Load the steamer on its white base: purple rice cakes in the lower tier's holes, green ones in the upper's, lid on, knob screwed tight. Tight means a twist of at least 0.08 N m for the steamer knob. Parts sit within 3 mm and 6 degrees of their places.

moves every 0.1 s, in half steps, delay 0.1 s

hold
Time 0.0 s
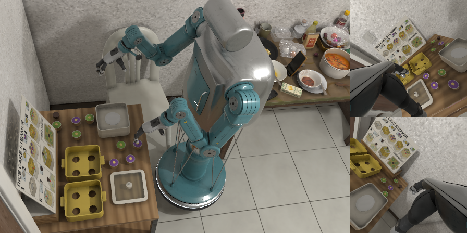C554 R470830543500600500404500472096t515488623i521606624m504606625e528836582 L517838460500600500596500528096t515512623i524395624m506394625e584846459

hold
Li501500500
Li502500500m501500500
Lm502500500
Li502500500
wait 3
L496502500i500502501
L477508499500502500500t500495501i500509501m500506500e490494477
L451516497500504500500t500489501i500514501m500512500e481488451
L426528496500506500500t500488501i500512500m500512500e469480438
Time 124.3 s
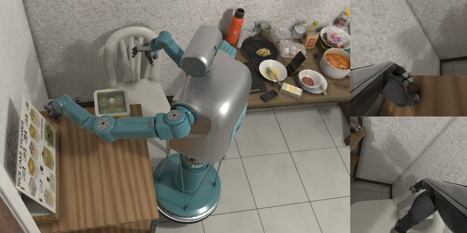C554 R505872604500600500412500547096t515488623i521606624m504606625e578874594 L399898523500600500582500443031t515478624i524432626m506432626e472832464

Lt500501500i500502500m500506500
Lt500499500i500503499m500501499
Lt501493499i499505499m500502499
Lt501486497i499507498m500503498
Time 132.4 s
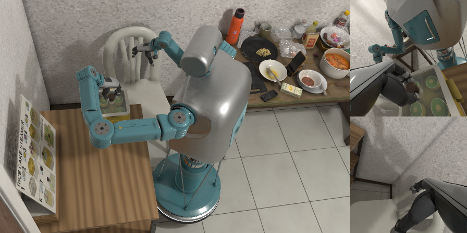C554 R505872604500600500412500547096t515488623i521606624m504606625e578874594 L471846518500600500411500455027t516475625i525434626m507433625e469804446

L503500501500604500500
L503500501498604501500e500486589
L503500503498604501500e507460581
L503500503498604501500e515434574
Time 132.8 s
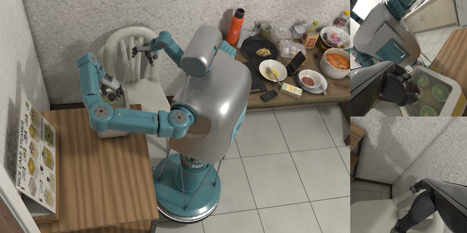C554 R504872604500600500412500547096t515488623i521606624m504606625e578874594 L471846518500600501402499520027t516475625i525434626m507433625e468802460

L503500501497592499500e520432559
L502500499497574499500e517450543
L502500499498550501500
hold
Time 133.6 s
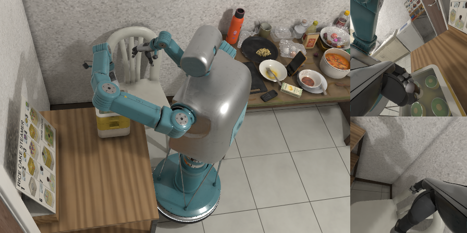C554 R505872604500600500412500547096t515488623i521606624m504606625e578874594 L471846518500600500444500583027t516475625i525434626m507433625e471789473

L501500502500494500500t500497500i500501500m500501500
L500500500500482500500t500501500i500499500m500499500
L500500500500466500500t500501500i500499500m500499500e497500488
L500500500500434500500t500502500i500498500m500498500
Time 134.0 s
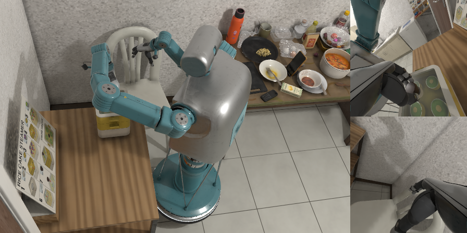C554 R505872604500600500412500547096t515488623i521606624m504606625e578874594 L471846518500600500433500574030t516477625i525433626m507432626e471789472

L500500500500404500500t500502500i500497500m500498500e491504452
L497500499502390499500t500504500i500493500m500495500e492498432
L500500500500388500500t500503500i499495500
Re500502500 L500500500500388500500t500501500e502496409
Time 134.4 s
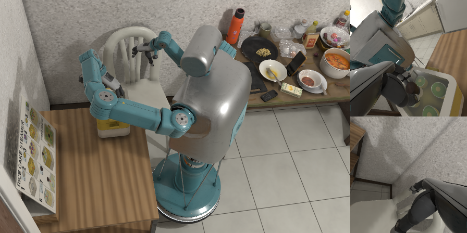C554 R505872604500600500412500547096t515488623i521606624m504606625e578874594 L471846518499600500402499517036t516480625i525428626m507428626e470789463

L498498501502388499500
L500498500502388499500t499499500e518484402
L499500498502388499500
L500500500502388499500e530494404
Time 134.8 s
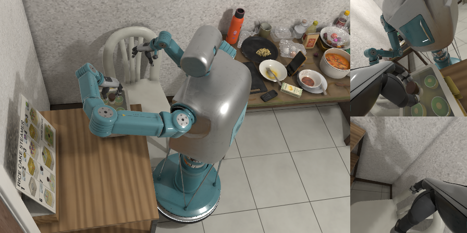C554 R505871604500600500412500547096t515488623i521606624m504606625e578874594 L471846518500600499421499439038t515480625i524426626m507426626e472787444

L500500500502390499500i500501500
L500498500502404499500
L501498502501418502500e532450472
L501500502500424500500
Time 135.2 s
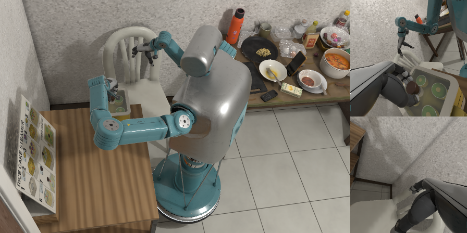C554 R505872604500600500412500547096t515488623i521606624m504606625e578874594 L471846518500600500492500400038t515479625i524427626m507426626e480780427

L502500499500430500500
L502500499500436500500e516462508
L502500499500438500500e502492506
L500500500500432500500e489514509
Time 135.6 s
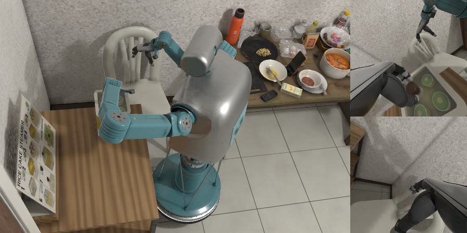C554 R505872604500600500412500547096t515488623i521606624m504606625e578874594 L471846518500600499539499408038t515479625i524427626m507426626e483772428

L498498501500418500500e476526525
L497498503500408500500e470516549
L499498503501398502500
L499500503501394502500
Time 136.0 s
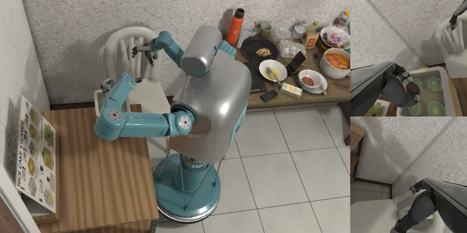C554 R505871604500600500412500547096t515488623i521606624m504606625e578874594 L471846518501600500582499443038t515479625i524427626m507426626e479775433

L501500502501410502500e495468595
L500500500500434500500
L499500498500464500500
hold
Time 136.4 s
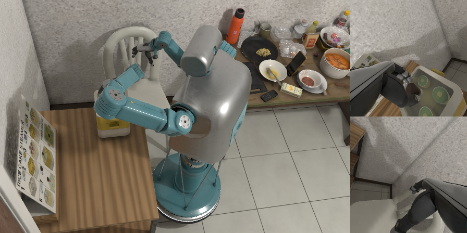C554 R505872604500600500412500547096t515488623i521606624m504606625e578874594 L471845519500600501600500498038t515479625i524427626m507426626e478770451

hold
hold
L500500500497502499500t500494500i500507500m500506500
L500500500499504498500
L500500500500518500500t500497500i500507500m500506500
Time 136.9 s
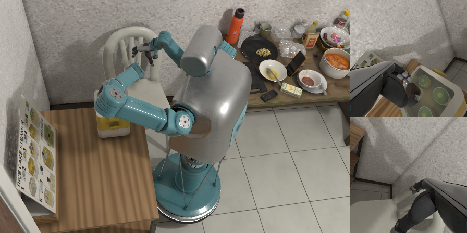C554 R505872604500600500412500547096t515488623i521606624m504606625e578874594 L471845518500600500600500499036t515479625i524428626m507427626e478770453

L500500500500536500500t500501499i500507499m500506499
L500502500500566500500t500495499i500503499m500502499e502518430
L502502499500594500500t500490498i499503499m500502499
L504500498502602499500t501485497i499503499m499503499e510542399
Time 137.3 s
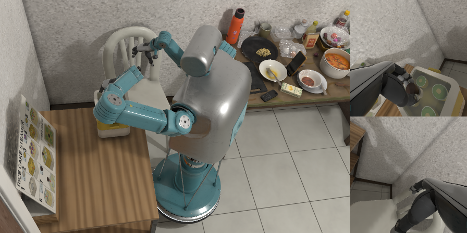C554 R505872604500600500412500547096t515488623i521606624m504606625e578874594 L471846519500600500593500463028t515477625i524435626m507433625e478774439

L501500497502598499500i499505498m499504498
L499500498500592500500i499506498m500505498
L498500501500584500500
L498500501502580499500
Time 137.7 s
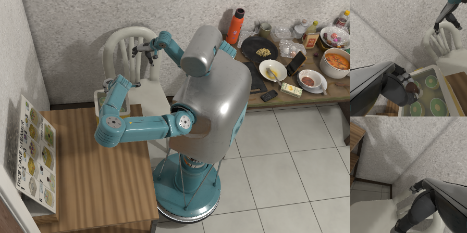C554 R505872604500600500412500547096t515488623i521606624m504606625e578874594 L471846518500600499547499412027t516475624i524434625m506432625e480781425

L498500501502578499500e489550485
L500500500502580499500e480570498
L500500500502582499500e473568513
L500500500500590500500
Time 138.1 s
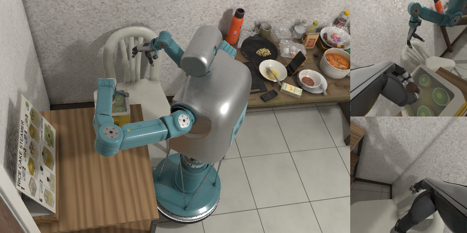C554 R505872604500600500412500547096t515488623i521606624m504606625e577874594 L471846518500600500490500400027t516475624i524434625m507432625e477794425

L500500500500602500500
L502500499500610500500t499489498
L502500499500612500500
L503500501500612500500e476504600
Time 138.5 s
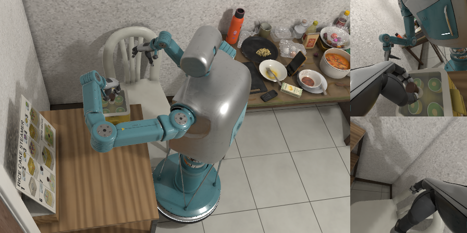C554 R505872604500600500412500547096t515488623i521606624m504606625e577874594 L471846518500600500425500434027t515475624i524434625m507432625e470799439

L503500501500614500500
L502500499498614501500e491490605
L502500499498614501500
L502500499498614501500e506474588
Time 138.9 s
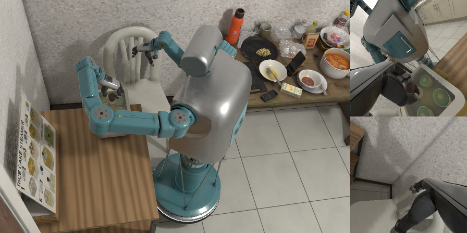C554 R505872604500600500412500547096t515488623i521606624m504606625e578873593 L471846518500600501401500511027t514475625i524434625m507432625e468798460

L502500499498612501500e515450578
L502500499497596503500e519442557
L502500499497572503500e518452538
L499500498498542501500
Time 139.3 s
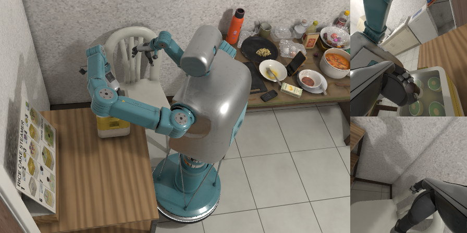C554 R505872604500600500412500547096t515488623i521606624m504606625e578874594 L472846518501600501429500571027t515475625i524434625m507432625e470791470

L499500498498516501500
hold
hold
Lt501493498i500503499m500503499
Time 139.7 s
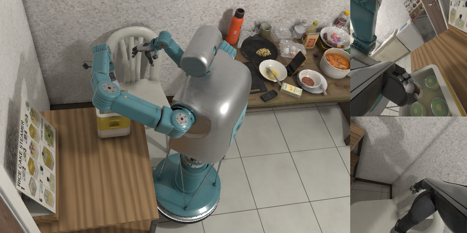C554 R505872604500600500412500547096t515488623i521606624m504606625e578874594 L471846518501600500444500583027t514475625i524434625m507432625e472788473

L500500500500496500500t500499500i500501500m500501500
L500500500500482500500t500501500i500499500m500499500
L500500500500464500500t500501500i500498500m500498500
L500500500500434500500t500502500i500498500m500498500e495500472
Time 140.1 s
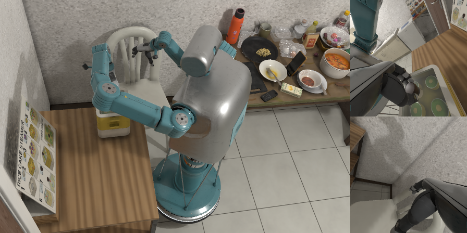C554 R505872604500600500412500547096t515488623i521606624m504606625e578874594 L472846518500600500439500579029t514476625i524434625m507432625e471788472

L500500500500404500500t500502500i500497500m500497500
L498498501500390500500t501504500i500495500m500496500e492500434
L498500501499388498500t501503500
Re502500499 L500498500500388500500t501501500e502496409
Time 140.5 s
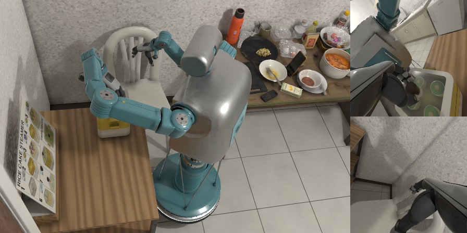C554 R504871604500600500412500547096t515488623i521606624m504606625e578873593 L471846518500600500402500518036t514479625i524429625m507428625e470789459

L500500500500388500500e510490403
L500498500502388499500
L500500500502388499500
L499498498502388499500
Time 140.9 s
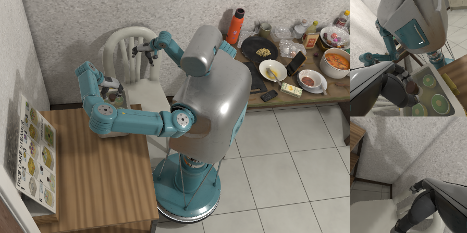C554 R505872604500600500412500547096t515488623i521606624m504606625e578874593 L471846518500600499415499448038t515480625i524427625m507426625e472787443

L500498500502390499500
L501498502503404501500
L501500502501416502500
L500500500500424500500e532436493
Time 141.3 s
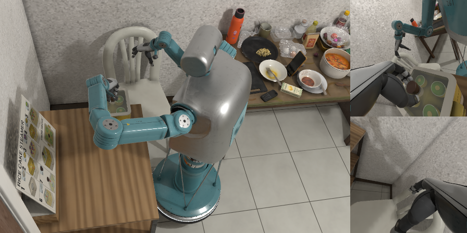C554 R505872604500600500412500547096t515488623i521606624m504606625e578873593 L471846518500600500477500403038t515480625i524427625m507426625e479783427

L502498499502430499500e530436505
L502498499500434500500e516464508
L503500501499438498500e500492506
L501500502500430500500e486516512
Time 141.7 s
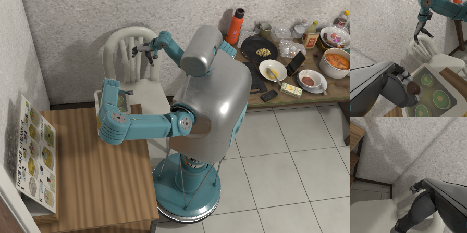C554 R505872604500600500412500547096t515488623i521606624m504606625e578874594 L471846518500600499534499406038t515480625i524427625m507426625e484772428

L498500501500418500500e475526523
L496498502501412502500e473514546
L499498503501422502500
L499500503501440502500
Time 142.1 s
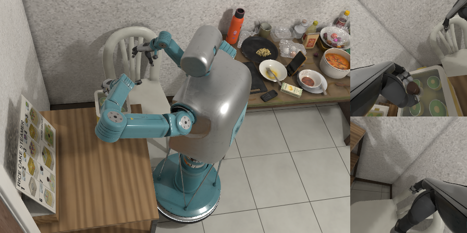C554 R505872604500600500412500547096t515488623i521606624m504606625e578874594 L471846518500600500581500441038t515480625i524427625m507426625e479774436

L500500500500468500500
hold
hold
L500500500500500500500
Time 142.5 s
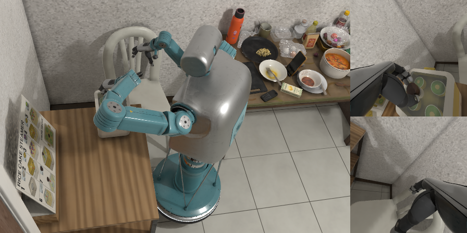C554 R505872604500600500412500547096t515488623i521606624m504606625e578874594 L471845518500600500591500459038t515480625i524427625m507426625e478773440

hold
hold
L500500500500502500500t500495500i500503500m500504500
L500500500500504500500t500493500i500505500m500505500
L500500500500516500500t500497500m500505500
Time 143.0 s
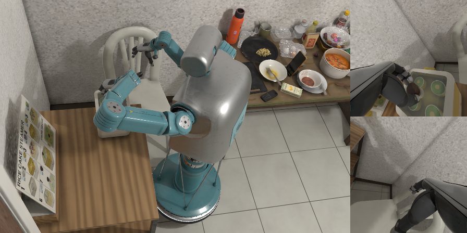C554 R505872604500600500412500547096t515488623i521606624m504606625e578874594 L471845518500600500590500457033t515477625i524430625m507429625e478773439

L500502500500534500500t500500499i500505500m500505500
L500502500500560500500i500505500m500505500e508524445
L500502500499582498500i500502500m500502500
L500500500499588498500t500494499
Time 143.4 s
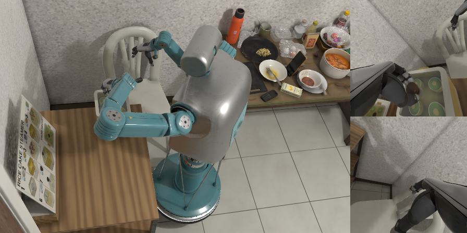C554 R504872604500600500412500547096t515488623i521606624m504606625e578874594 L471846518500600500572500431029t515478624i524433626m507434626e479776433

L499500498502584499500t501489499i499502499m500501499
L500500500502578499500t501487498i499504499m499503498
L499500503503578501500m499504498e487552490
L499500503501580502500i499506498m500505498e477568503
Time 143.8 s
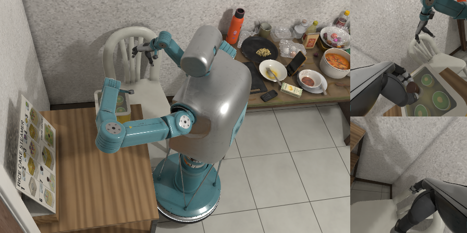C554 R505872604500600500412500547096t515488623i521606624m504606625e578874593 L471846518500600500519500402027t516475624i524432626m506433625e480783424

L500500500500582500500e472568516
L500500500500592500500t500490498
L500500500500602500500
L501500502500608500500
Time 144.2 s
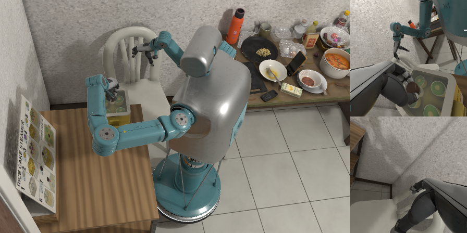C554 R505872604500600500412500547096t515488623i521606624m504606625e577874594 L471846518500600500457500410027t516475624i524433625m507433625e475796427

L503500501500612500500e472514589
L502500499500614500500
L502500499500614500500e485498601
L502500499500614500500e493488600
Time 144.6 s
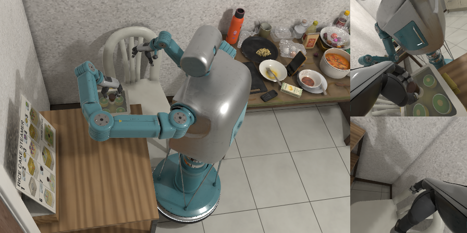C554 R505872604500600500412500547096t515488623i521606624m504606625e578874594 L471846518501600501402501480027t515475624i524433625m507433625e468799451

L502500499499614503500
L501500497499614503500e507474586
L501500497499612503500e516446576
L501500497497594503500e520440554
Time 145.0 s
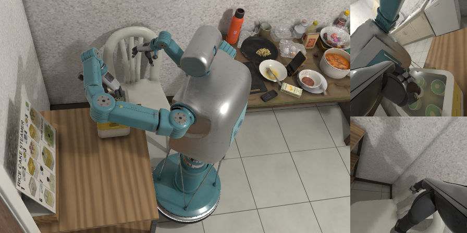C554 R504872604500600500412500547096t515488623i521606624m504606625e578874594 L472846518501600501419500559027t515475624i524433625m507434625e469793468

L500500496497572503500e517454536
L498500496499542503500
L499500498499516503500
hold
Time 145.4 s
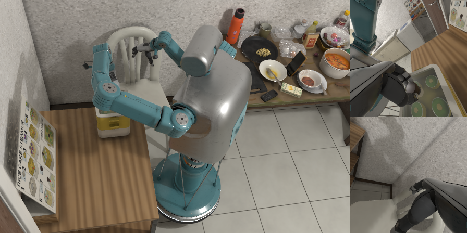C554 R505872604500600500412500547096t515488623i521606624m504606625e578873593 L472846518501600501444500583027t515475624i524433625m507434625e472788473

hold
Lt500494499i500504500m500503500
L499500498500496500500t500499500i500501500m500501500
L497500499500482500500t500501500i500499500m500499500
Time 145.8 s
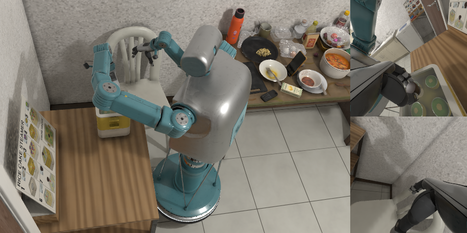C554 R505872604500600500412500547096t515488623i521606624m504606625e578874593 L472846518500600500444500583027t515475624i524433625m507433625e472787473

L497500499500464500500t500501500i500498500m500498500
L500500500500432500500t501502500i500497500m500498500e494502474
L500500500500404500500t501502500i500497500m500497500
L498500501500392500500t501503500i500497500e492500434
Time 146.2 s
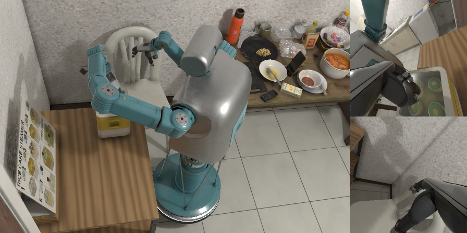C554 R505872604500600500412500547096t515488623i521606624m504606625e578873593 L472846518499600500412499548032t515478625i524430625m507431625e470788467

L497500499501388497500t500502500m500496500
Re497500499 L500500500501388497500i500498500e502494409
L500498500502388499500
L500498500500388500500
